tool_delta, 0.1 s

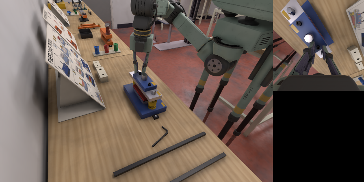R 24 333 551, -1 100 0, -98 -1 20, 21. Base. Camera 477, 2 64 77, 100 -3 0

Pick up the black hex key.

R501500481500500496500 B500500500
